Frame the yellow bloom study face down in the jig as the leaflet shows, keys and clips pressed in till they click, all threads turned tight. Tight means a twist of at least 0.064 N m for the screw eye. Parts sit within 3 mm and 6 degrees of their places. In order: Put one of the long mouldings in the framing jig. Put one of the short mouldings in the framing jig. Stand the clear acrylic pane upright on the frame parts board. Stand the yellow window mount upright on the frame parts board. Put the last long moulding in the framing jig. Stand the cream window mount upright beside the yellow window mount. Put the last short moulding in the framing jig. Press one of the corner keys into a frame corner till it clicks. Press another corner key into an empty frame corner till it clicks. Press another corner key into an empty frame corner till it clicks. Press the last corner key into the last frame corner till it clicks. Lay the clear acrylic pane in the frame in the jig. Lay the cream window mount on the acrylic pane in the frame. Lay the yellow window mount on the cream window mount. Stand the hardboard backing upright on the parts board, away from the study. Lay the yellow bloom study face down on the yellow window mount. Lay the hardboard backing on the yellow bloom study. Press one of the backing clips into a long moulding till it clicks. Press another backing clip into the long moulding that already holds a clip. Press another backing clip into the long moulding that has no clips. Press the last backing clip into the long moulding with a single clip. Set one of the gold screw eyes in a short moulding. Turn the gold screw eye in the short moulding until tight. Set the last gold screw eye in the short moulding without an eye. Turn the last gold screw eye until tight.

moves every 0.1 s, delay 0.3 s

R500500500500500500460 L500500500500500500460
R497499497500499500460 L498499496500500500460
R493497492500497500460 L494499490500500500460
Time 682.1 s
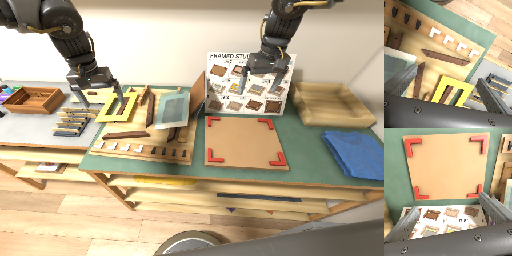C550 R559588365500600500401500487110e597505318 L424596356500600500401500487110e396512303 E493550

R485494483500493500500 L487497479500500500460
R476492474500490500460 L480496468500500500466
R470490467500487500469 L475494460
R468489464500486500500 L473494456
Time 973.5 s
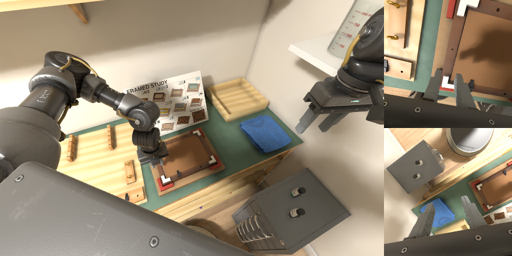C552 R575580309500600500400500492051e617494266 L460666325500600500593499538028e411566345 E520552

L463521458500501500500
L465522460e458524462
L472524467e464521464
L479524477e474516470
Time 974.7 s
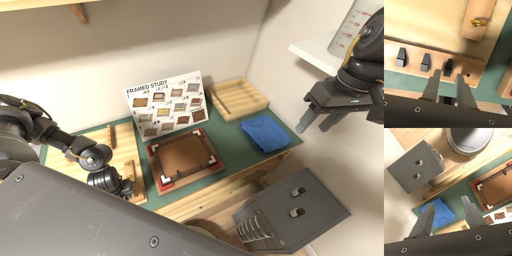C552 R575580309500600500400500492051e617494266 L430682295500600500593500536028e378582321 E520552

L500510500
L500506500
hold
hold
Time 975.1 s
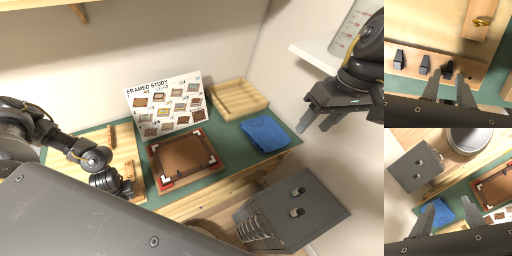C552 R575580309500600500400500492051e617494266 L430686295500600500594500535028e379583320 E520552

L500500500500500500472
hold
hold
hold
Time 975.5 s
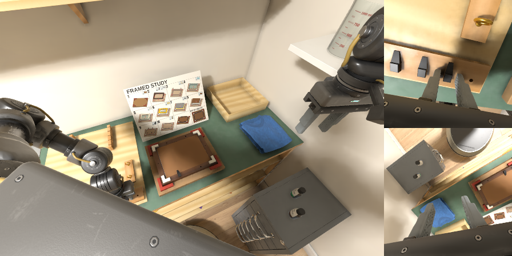C552 R575580310500600500400500492051e617494266 L430687295500600500594500535028e379584320 E520552

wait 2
L500495500
L501490500
L504481501
L510474504
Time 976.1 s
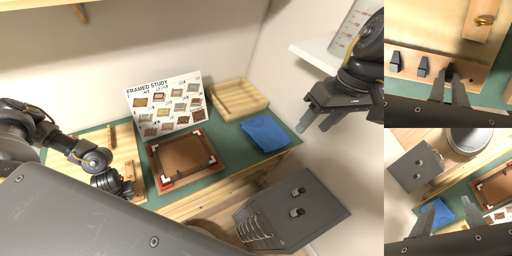C552 R575580309500600500400500492051e617494266 L430687295500600500594500535013e379584320 E520552

L521470509500499500500
L532471514e548491540
L542478519500499501500
L549486523
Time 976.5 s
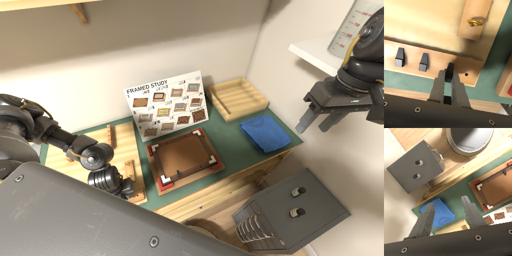C552 R575580310500600500400500492051e617494266 L432680296501600500594500535013e380581322 E520552

L554494524500499501500
L555498524
L555499524500499500500
L555499523500499500500
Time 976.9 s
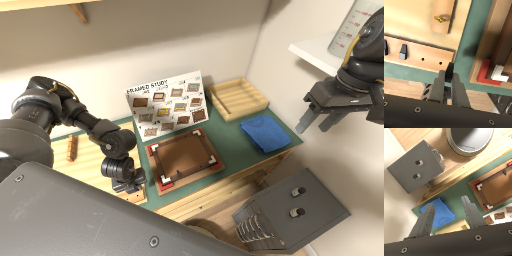C552 R575580309500600500400500492051e617493266 L447671303501600500593499536013e401578338 E520552

L556499524500498500500e552493511
L556500524e551493507
L557500525
L556500524500499499500
